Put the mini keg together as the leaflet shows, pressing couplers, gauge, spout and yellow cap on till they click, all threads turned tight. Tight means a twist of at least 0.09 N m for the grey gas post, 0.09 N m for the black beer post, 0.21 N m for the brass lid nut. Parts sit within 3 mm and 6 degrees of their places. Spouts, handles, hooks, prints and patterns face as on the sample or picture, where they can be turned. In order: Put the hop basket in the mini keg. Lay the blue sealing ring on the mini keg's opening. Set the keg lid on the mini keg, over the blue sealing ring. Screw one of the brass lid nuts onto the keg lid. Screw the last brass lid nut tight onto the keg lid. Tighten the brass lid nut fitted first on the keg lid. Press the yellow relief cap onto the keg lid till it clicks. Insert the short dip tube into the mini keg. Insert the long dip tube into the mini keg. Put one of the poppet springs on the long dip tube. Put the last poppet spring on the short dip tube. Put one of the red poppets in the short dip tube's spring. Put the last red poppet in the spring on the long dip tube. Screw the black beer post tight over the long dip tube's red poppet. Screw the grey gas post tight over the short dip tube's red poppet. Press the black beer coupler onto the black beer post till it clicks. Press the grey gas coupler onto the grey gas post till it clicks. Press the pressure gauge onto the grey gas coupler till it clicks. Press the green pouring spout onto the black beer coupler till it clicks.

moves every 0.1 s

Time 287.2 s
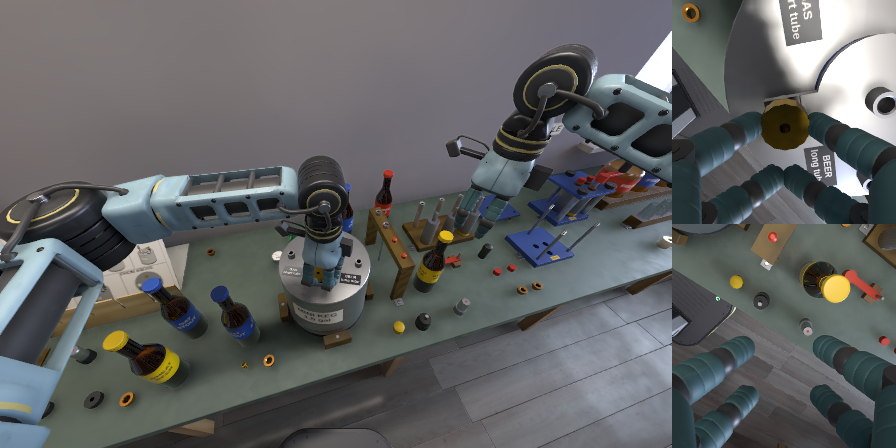C545 R568574332500600500565499576035t518474631i519526631m481526631r481474631e618540278 L499604320500600500543500590023t519520631i519481631m481493626r481507627e425552303 E500545

L492500491500570500500
L491499492500570500500
L490499494500570500500
L489499496500569500500
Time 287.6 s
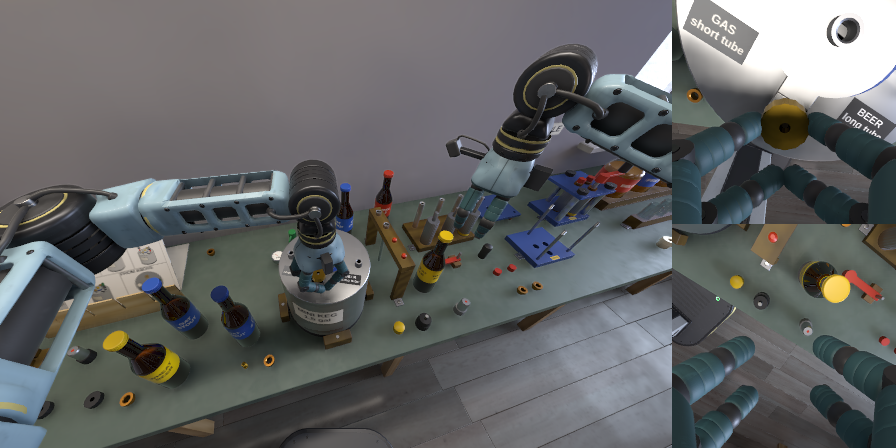C545 R568574332500600500565499576035t518474631i519526631m481526631r481474631e618540278 L497604318500600500595500530023t519520631i519481631m481493626r481507627e422553302 E500545

L489500499500569500500
L489500501500570500500
L489499503500570500500
L490499505500570500500
